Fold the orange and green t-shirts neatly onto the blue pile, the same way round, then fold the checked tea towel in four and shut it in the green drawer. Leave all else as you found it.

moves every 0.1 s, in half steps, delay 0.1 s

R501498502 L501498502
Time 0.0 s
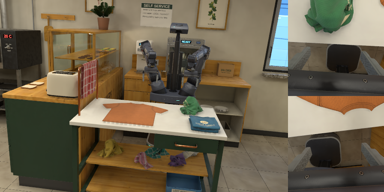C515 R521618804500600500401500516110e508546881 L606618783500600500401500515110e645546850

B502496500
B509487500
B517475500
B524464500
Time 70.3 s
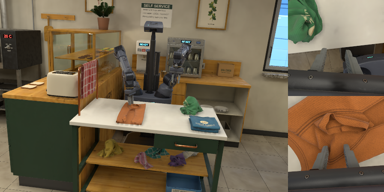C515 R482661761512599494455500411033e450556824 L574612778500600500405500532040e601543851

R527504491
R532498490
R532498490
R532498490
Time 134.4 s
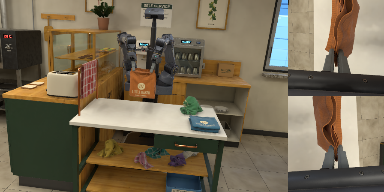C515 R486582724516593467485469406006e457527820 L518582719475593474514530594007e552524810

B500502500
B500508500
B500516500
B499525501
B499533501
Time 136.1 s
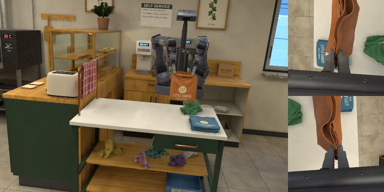C515 R565582714516593467487469406006e536527810 L598582709475593474513530594007e631524801

B498560501
B498553501
B499547501
B499541501
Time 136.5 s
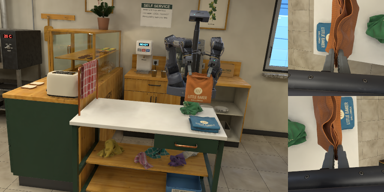C515 R595582711516593467487469406006e567527806 L627582706475593473513530594007e662524798

B499533501
B499525501
B500517500
B500509500
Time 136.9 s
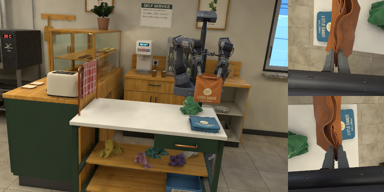C515 R608582709516593467487469406006e577527804 L640582704475593473513530594007e672524797

hold
hold
hold
hold
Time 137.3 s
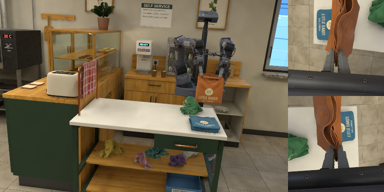C515 R610582709516593467487469406006e579527804 L642582704475593473513530594007e674524797

L501498502500500500500
hold
hold
hold
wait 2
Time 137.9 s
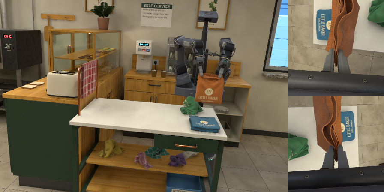C515 R610582709516593467487469406006e579527804 L642582704475593474513530595007e674524796

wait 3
R495504482491500502500 L495504482491500502500
R488512461485498502500 L490510464485498502500
R485516452483498501500 L486514454483498501500
R484512454483498501500 L486514454481498501500
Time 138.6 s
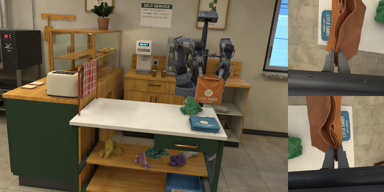C515 R608584702516590460488461409006e579529802 L640584697475591466512538592007e673526794

R486512456483500501500 L486512456480498503500
R486512454481500501500 L487512457480498503500
R486512454480498503500 L487512457481498501500
R486512454482498503500 L487512457481498501500
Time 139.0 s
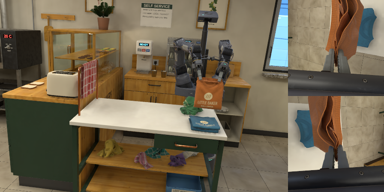C515 R605587693515585450489451413006e578532799 L637587689474586456510548587007e671529792

R486512454483498501500 L486512456482498503500
R486514454483498501500 L486512454482498503500
R486512454480500503500 L487512457481498501500
R486512454480500503500 L487512457481500501500
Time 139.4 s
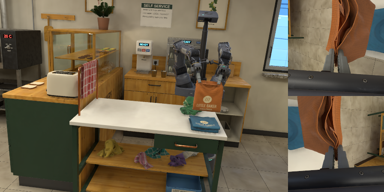C515 R601591681514578439492439421006e578537794 L633591677473578444508560579007e668534786

R491514460483500501500 L493514460483500501500
R495516465485500500500 L497516466485500502500
R498516470485500502500 L498516470485500502500e490522485
R496516470485500502500 L496516470485498502500
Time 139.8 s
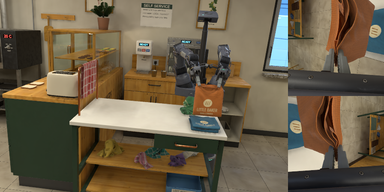C515 R599594673514572432492432427006e577541791 L632594670472572436508568573007e668538783

R496516470485500502500 L497516468485498502500
R497516468485500502500 L499516468485500502500
R499516468485500502500 L499516468485500502500
R499516468485500500500 L497516468485500502500
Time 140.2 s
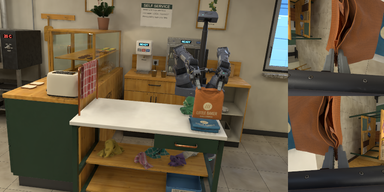C515 R599599665513563424494424436006e578547786 L631599661471563428506576564007e666544779

R496516470485500500500 L499516468485500502500
R496516470485500502500 L498516470485500502500
R496516470485500502500 L498516470485500500500
R498514472487500502500 L498514472485500500500
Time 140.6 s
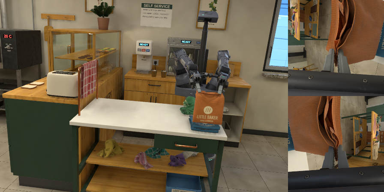C515 R598602658513556418495418443006e578552783 L630603655471556423506582557007e666549775

R499510483491500502500 L499510483
hold
L501496502498500501500
hold
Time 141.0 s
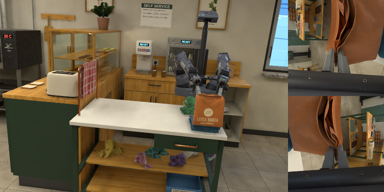C515 R597605655512552416495415447006e579556781 L629604651471552420506584553007e666553772

hold
hold
hold
R501496504
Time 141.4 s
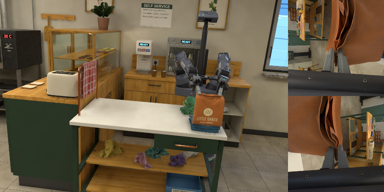C515 R597605655512552416495415447006e579556781 L630604651470552420505585553007e667553772

R501494504
hold
hold
hold
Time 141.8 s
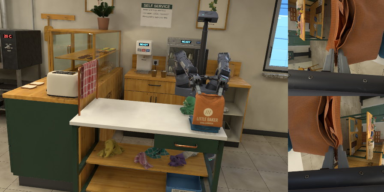C515 R597604655512552416495415447006e579556781 L630604651470552420505585553007e667553772

R501498502498502499500
hold
hold
hold
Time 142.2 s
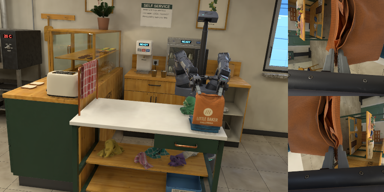C515 R597604655512552415494415447006e579556781 L630604651470552420505585553007e667553772

hold
hold
hold
hold
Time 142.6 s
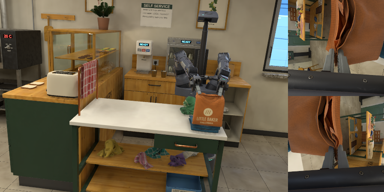C515 R597604655512552415495415447006e579556781 L630604651470552420505585553007e667553772

hold
R501508504 L501506504
R501516504 L500516506
R500522506 L502522507
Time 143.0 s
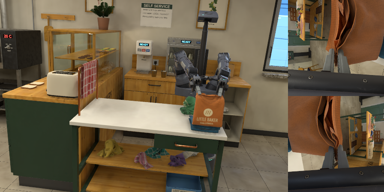C515 R598606655512552415495415447006e579556781 L630606652470552420505585553007e667553772

R500520508 L502520507
R500518515500500500500 L502518513
R502516521 L502518521500500500500
R503516526 L503516526
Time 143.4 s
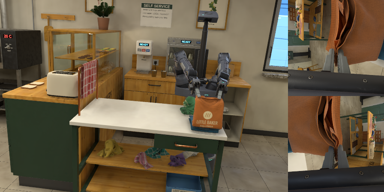C515 R598611658512552415494415447006e579555781 L630611654470552420506585553007e668552772

R503516526502500501500 L503516526502500501500
R504514524 L504514524
R504516524 L504516524
R504520524500500500500 L503520526
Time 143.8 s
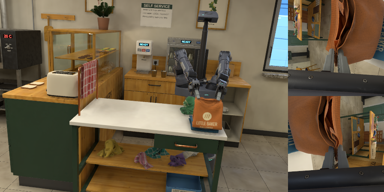C515 R598614662512553416494416446006e580552783 L630614659470553421505584554007e669550773

R503522526 L505522526501498498500
R503522526502500501500 L504522524
R503522526 L502522523502500501500
R504524524 L504524524
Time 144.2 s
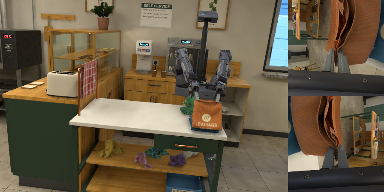C515 R599619667512554417495417445006e581549784 L631620664471554421506584555007e670548774

R504524524 L505524524
R503524526500500500500 L503522526500500500500
R501522525 L501522525
R503522526500500500500 L503524526
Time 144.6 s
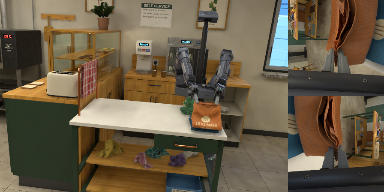C515 R599625672512554417495417445006e584547785 L632625669471555421506583556007e672547774

R503524526502500499500 L503524526500500500500
R503524526 L503524526502500501500
R502526528 L505526526
R503524526 L505524526
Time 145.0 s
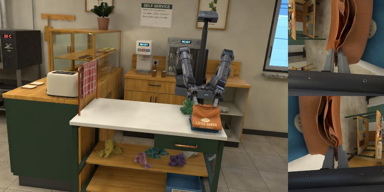C515 R600631677512555418494418444006e586546785 L632631674471555422506582556007e674547774

R503524526 L502524528500500500500e510506493
R502526528 L502524528e510508493
R503526526502500501500 L503524526e508508494
R504522524 L502522523500500500500e506508493
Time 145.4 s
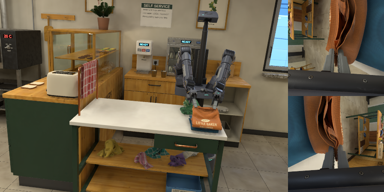C515 R601637683512556418494418443006e589546785 L633637679471556422506582557007e676547773

R502520521 L502520521
R502520521 L503518520502500501500
R502518521500500500500 L503518520
R503516520 L502518521
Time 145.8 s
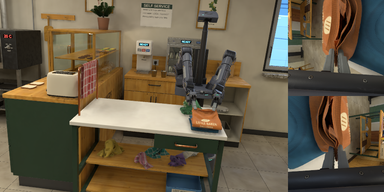C515 R601641687512557418494418443006e591547785 L633641684471557423506581558007e678548772

R502518521502500501500 L502518521
R503518520 L503518520501500498500
R501516519 L503516520
R501510513 L501510513
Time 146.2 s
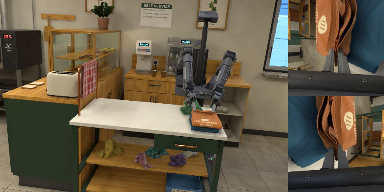C515 R602646691512557419494419442006e593547784 L634646688471557423506581558007e678549771

L500502506
hold
hold
hold
R499498502
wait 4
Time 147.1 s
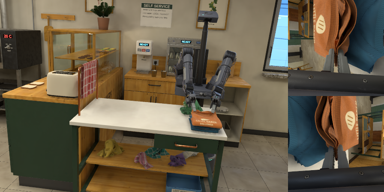C515 R602647692512557419494419442006e593548784 L634647689471557423506581558007e678549771

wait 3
R501500511 L501500511
R503502520 L503502520
R504502524 L502502523
R504502524 L502502523
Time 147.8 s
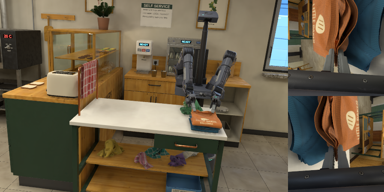C515 R602647695512557419494419442006e594547784 L634647691471557423506581558007e678549771

R502502523 L502502521
R502502523 L504502522
R502502521 L504502524
R502502521e496498501 L502502521
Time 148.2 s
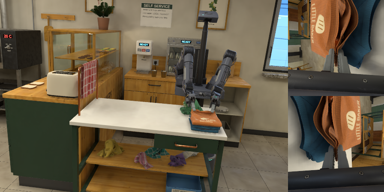C515 R602648699512558419494419442006e596546785 L635648696471557423506581558007e679548772

Re492498500 L501500513
hold
L501500502
R501498502
